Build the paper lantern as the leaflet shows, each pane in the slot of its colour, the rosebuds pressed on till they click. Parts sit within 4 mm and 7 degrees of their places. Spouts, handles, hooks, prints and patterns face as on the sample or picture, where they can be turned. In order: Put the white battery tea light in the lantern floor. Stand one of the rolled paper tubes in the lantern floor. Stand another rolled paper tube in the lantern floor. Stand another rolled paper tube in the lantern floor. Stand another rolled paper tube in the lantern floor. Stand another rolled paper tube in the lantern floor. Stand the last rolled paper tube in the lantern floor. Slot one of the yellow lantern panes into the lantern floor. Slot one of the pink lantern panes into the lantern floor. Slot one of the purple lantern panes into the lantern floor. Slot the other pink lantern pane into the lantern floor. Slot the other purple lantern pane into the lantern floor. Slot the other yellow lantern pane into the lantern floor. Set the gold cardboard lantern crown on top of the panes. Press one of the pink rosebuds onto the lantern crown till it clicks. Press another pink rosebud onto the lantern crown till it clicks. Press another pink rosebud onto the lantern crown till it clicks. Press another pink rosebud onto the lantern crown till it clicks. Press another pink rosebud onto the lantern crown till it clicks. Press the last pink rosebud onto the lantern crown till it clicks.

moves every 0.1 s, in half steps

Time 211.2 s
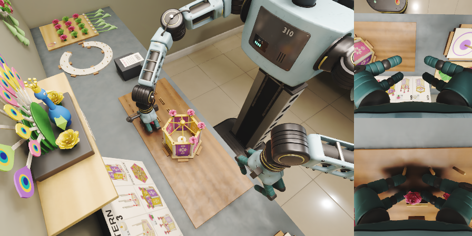C556 R473696373500600500447500585025t519481609i519523609m481522609r481480609e502609437 L562644295500600500554500416036t519526610i519474611m481474610r481526610e637601288

Rt500505500i500495500m500495500r500505500
Rt500505500i500495500m500495500r500505500
Rt500505500i500495500m500495500r500505500
Rt500505500i500495500m500495500r500505500
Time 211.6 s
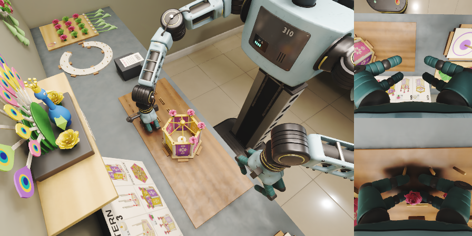C556 R473696373500600500447500585012t519488609i519516609m481515609r481486609e502609437 L562644295500600500554500416036t519526610i519474611m481474610r481526610e637601288

Rt500505500i500495500m500499500r500501500
Rt500505500i500495500r500499500
Rt500505500i500495500m500501499
Rt500504500i500495500r500500499
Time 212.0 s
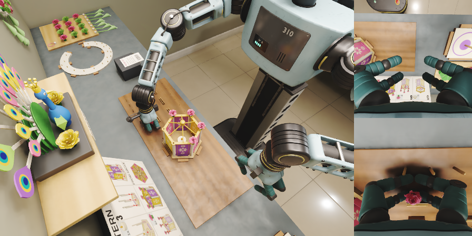C556 R473696373500600500447500585000t519494609i519510609m481516609r481485610e502609437 L562644295500600500554500416036t519526610i519474611m481474610r481526610e637601288

Rt500503500i500495500
Ri500495500
R502492502t500501499i500499499m500498499r500502499
R502478502i500498498m500497499r500503499
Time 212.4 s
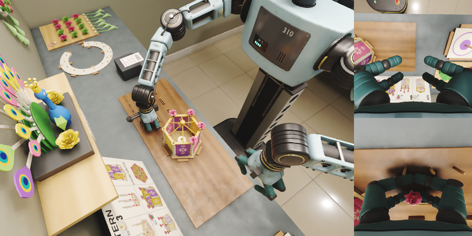C556 R473695373500600500447500585000t519495609i519508610m481516609r481486609e502608437 L562644295500600500554500416036t519526610i519474611m481474610r481526610e637601288

R502452498t500502499m500497499
R505420493t500502499m500497499e488454510
R513398482
R524386465r500502499
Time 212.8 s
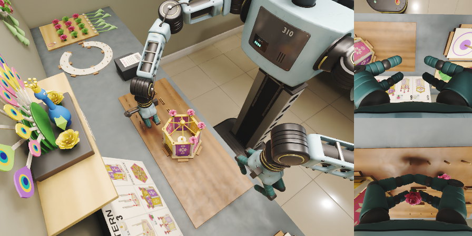C556 R474682371499600500447500585000t519495609i519508609m481515609r481487609e500602439 L562644295500600500554500416036t519526610i519474611m481474610r481526610e637601288

R534390447
R545400430
R551412417
R554422413
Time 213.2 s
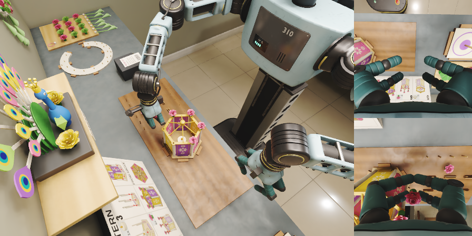C556 R481665358500600500447500585000t519495609i519508609m481514609r481487609e501594432 L562644295500600500554500416036t519526610i519474611m481474610r481526610e637601288

R551436419t500501499
R542452434498500500500
R531474454
R515498478i500499498
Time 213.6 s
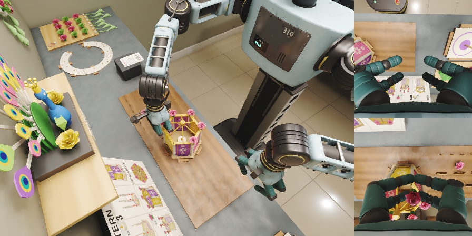C556 R488657347500600500447500585000t519495609i519508609m481514609r481487609e506591422 L562644295500600500554500416036t519526610i519474611m481474610r481526610e637601288

R507510495t500501499
R502510502
hold
hold
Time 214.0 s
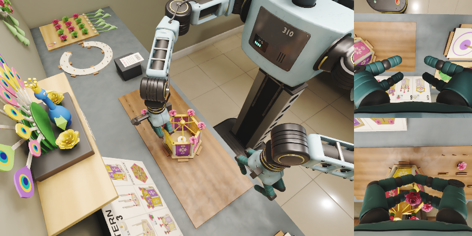C556 R488659346500600500447500585000t519495609i519509609m481514609r481487609e506592421 L562644295500600500554500416036t519526610i519474611m481474610r481526610e637601288

hold
R501508504499500506500i500498499
R501518504498500510500
R503522505498500510500
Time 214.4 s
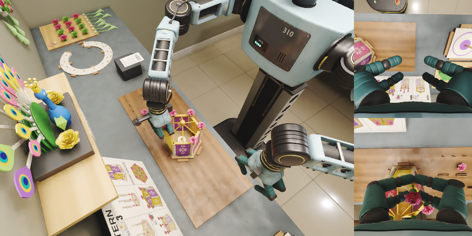C556 R488660346497600499447499585000t519495609i519509609m481514609r481487609e506592421 L562644295500600500554500416036t519526610i519474611m481474610r481526610e637601288

R503520505
R503516505
R501514504
hold
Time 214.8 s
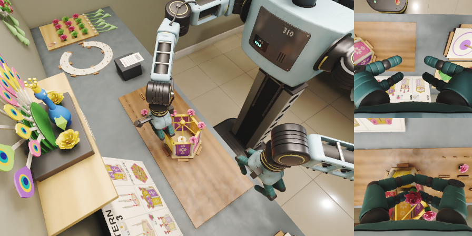C556 R489664347495600499447498585000t519495609i519509609m481514609r481487609e506593421 L562644295500600500554500416036t519526610i519474611m481474610r481526610e637601288

hold
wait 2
Rt500499500i500500499m500499499r500501499
Rt500490501i500507501m500504500r500496500
Rt500484501i500515501m500509501r500490501
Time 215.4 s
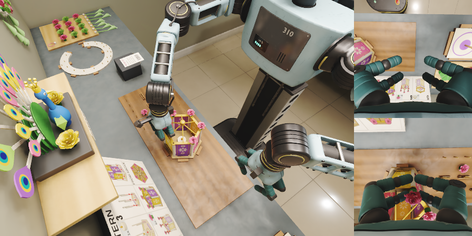C556 R489664347495600499447498585005t519490609i519512609m481516609r481485609e506593421 L562644295500600500554500416036t519526610i519474611m481474610r481526610e637601288

Rt500482501i500516501m500510501r500489501
hold
hold
Ri500502500
Rt500499500r500499500
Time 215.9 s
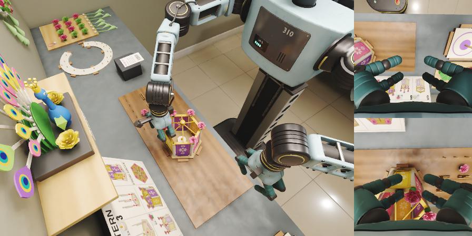C556 R489664347495600499447498585034t519475610i519525610m481525610r481475610e506593421 L562644295500600500554500416036t519526610i519474611m481474610r481526610e637601288

R502496502
R502488502
R502476502
R502462502
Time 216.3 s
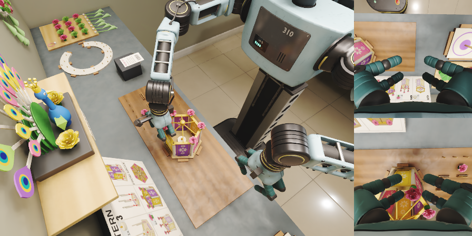C556 R489662347495600499447498585035t519474610i519525610m481525610r481475610e506593421 L562644295500600500554500416036t519526610i519474611m481474610r481526610e637601288

R501458504
R501462504
R499474504
hold
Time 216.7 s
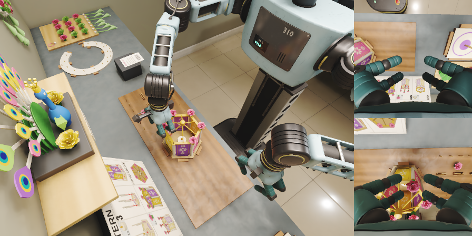C556 R489656347495600499447498585035t519474610i519525610m481525610r481475610e505590422 L562644295500600500554500416036t519526610i519474611m481474610r481526610e637601288

hold
R502498502
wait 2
R501500504t500504499i500496499m500496499r500504499
R499502504500500498500
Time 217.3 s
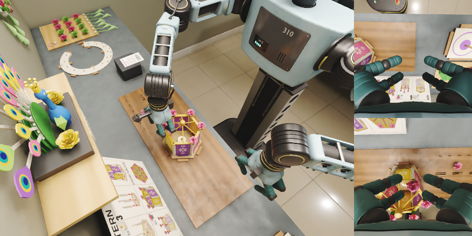C556 R489656347495600499447498585031t519476610i519524609m481524609r481476610e506589422 L562644295500600500554500416036t519526610i519474611m481474610r481526610e637601288

R499504504501500496500i500496499m500496499
R500504502t500505500i500495500m500495500r500505500
R500504502501500496500t500505500i500495500m500495500r500505500
Rt500505500i500495500m500495500r500505500
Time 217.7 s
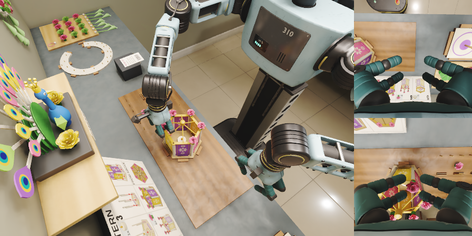C556 R488657346497600500447499585020t519482609i519519609m481518609r481481609e506590421 L562644295500600500554500416036t519526610i519474611m481474610r481526610e637601288

R501502504500500498500t500505500i500495500m500495500r500505500
R501502504500500498500t500505500i500495500m500495500r500505500
Rt500505500i500495500m500495500r500505500
R502502502500500498500t500505500i500495500m500495500r500505500
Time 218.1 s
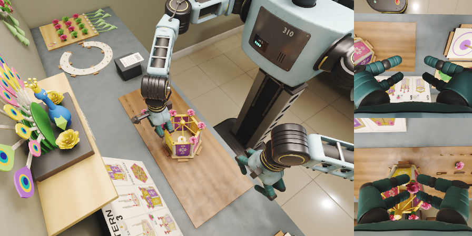C556 R488657347498600500447499585008t519488609i519513609m481513609r481487609e506591421 L562644295500600500554500416036t519526610i519474611m481474610r481526610e637601288

R502504502500500498500t500505500i500495500m500495500r500505500
R502506502t500505500i500495500m500495500r500505500
R499510504t500505500i500495500m500495500r500505500
R499512504t500504500i500495500m500495500r500505500
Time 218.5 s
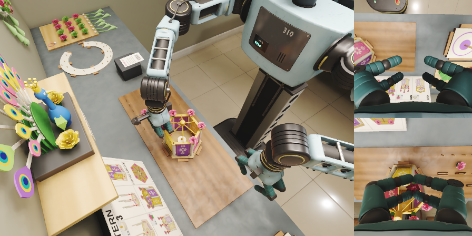C556 R488658346499600500447499585000t519494610i519508609m481507609r481493609e506592421 L562644295500600500554500416036t519526610i519474611m481474610r481526610e637601288

R499516504t500501499i500498499m500498499r500502499
R501518504t500502498i500497498m500497498r500503498
R499522504
R499524504r500502500
